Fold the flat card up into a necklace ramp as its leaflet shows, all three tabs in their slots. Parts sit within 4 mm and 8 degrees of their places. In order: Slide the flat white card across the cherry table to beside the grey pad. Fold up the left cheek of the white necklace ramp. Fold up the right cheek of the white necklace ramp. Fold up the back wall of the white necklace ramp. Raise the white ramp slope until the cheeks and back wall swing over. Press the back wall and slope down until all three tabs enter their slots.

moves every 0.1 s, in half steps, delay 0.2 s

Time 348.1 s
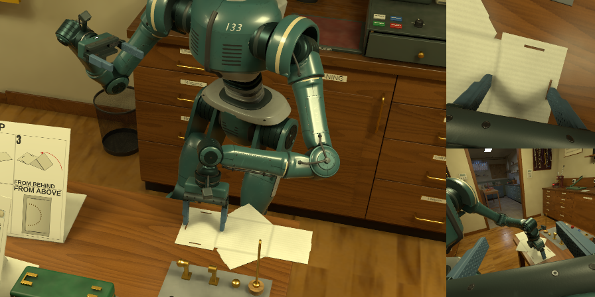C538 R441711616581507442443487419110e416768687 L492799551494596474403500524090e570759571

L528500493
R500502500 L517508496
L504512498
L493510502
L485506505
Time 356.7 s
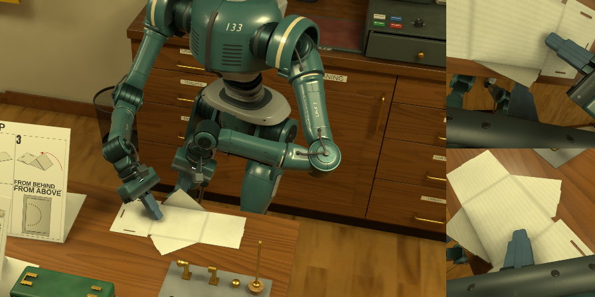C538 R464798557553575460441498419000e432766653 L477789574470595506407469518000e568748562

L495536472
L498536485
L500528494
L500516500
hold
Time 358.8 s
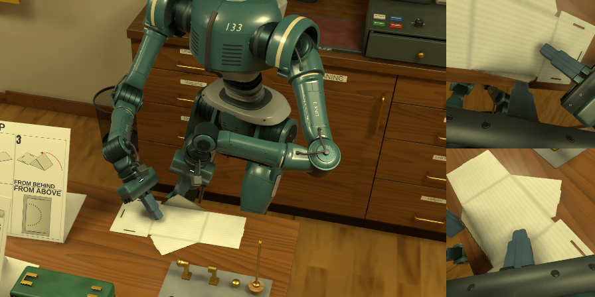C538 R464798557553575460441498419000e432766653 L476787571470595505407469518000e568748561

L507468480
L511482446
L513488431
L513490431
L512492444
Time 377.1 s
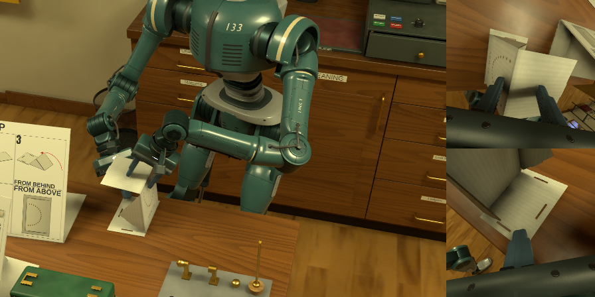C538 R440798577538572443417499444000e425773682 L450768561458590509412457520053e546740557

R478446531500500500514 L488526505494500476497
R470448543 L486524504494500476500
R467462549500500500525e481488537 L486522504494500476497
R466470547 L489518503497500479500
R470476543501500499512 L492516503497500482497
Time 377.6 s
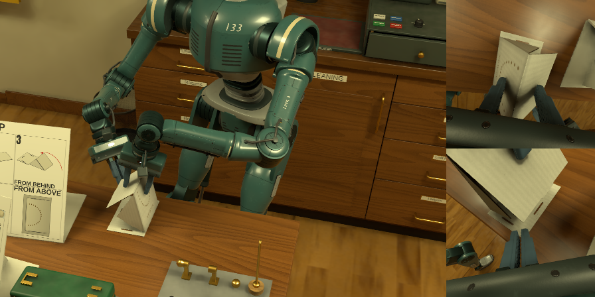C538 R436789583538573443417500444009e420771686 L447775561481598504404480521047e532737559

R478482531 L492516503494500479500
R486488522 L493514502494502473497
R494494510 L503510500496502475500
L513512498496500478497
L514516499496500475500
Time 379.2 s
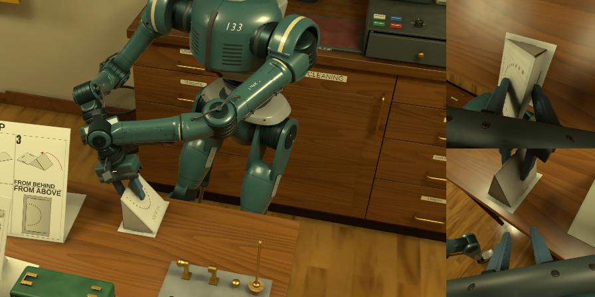C538 R429783594539573444417500444030e416768695 L446784562535593492409536520038e501728575

R497502497
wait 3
L497496500
L497484500502502504500
L499484499
hold
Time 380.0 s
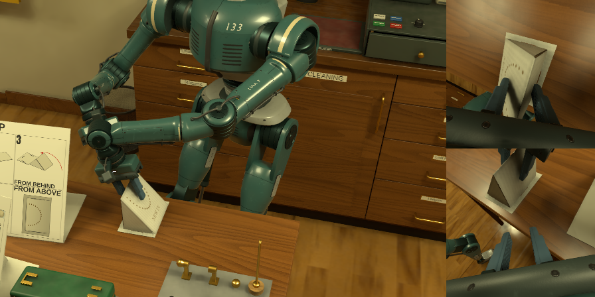C538 R429783593539573444417500444030e416768695 L446784562535593492409536520038e501728574

hold
hold
hold
L501500501
L500498503
L500498503
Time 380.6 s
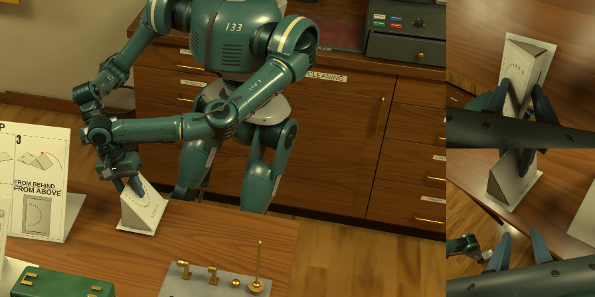C538 R429783593539573444417500444030e416768695 L446782561534594492409535521038e502727573

hold
hold
L500510500
L500518500500500500506
hold
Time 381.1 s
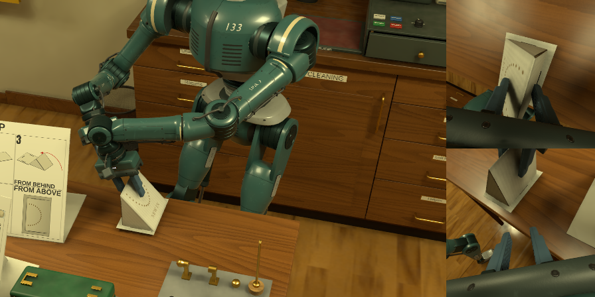C538 R429783593539573444417500444030e416768695 L446782562534594492409535521038e503727573

L500504500
hold
L500498500500500500526
L499486499
L497466500
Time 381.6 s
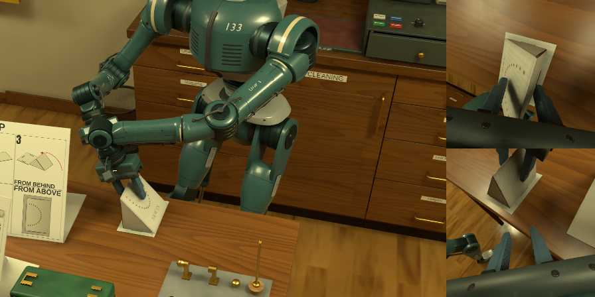C538 R429783593539573444417500444030e416768695 L446784562534594492409535521048e503728574

L496438502500500503500e505464483
L497416503499500507500e512442468
L512416508497500516500e542438446
L529430512496500526500e571442432
L542446516495500530500e592446432
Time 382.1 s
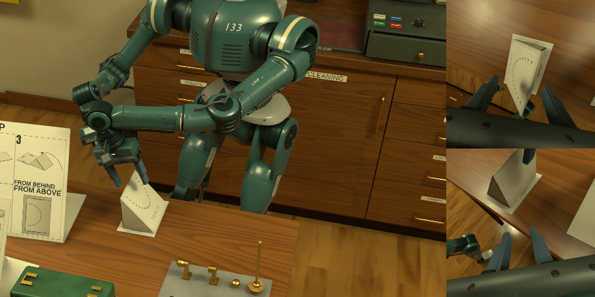C538 R429783593539573444417500444030e416768695 L446770563530595491407531521070e504720570

L548458518495500533500e597462442
L551468518496500534500e601486453
L552470517495500536500e604496461
L548476516495500533500
L541478515496500529500
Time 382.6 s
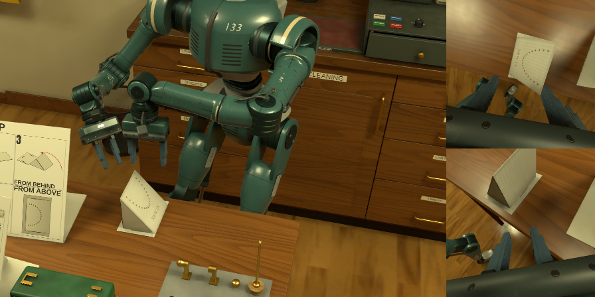C538 R429783593539573444417500444030e416768695 L458757567500599486402503521070e528709553

L529484510498500520500
L519490506499500513500
L509496505498500506500
L501498501499500501500
hold
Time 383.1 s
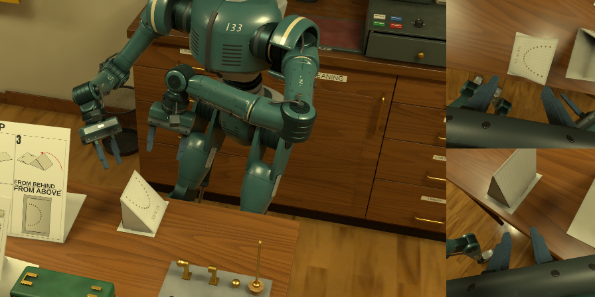C538 R429783593539573444417500444030e416768695 L467753570479596484404483521070e546710549

hold
hold
hold
hold
hold
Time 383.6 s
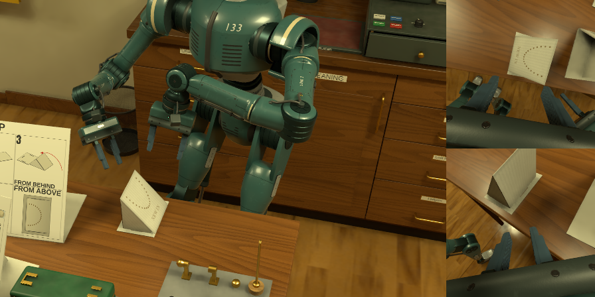C538 R429783593539573444417500444030e416768695 L467753570479596483404483521070e547710549

hold
hold
hold
hold
hold
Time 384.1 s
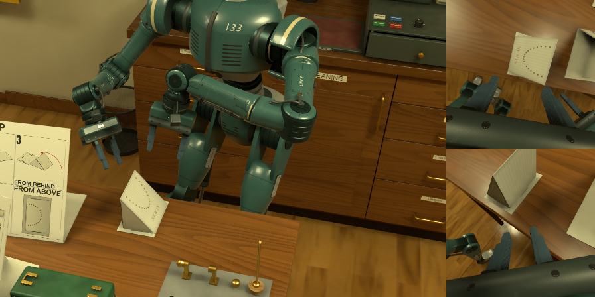C538 R429783593539573444417500444030e416768695 L467753570479596483404483521070e547710549

done
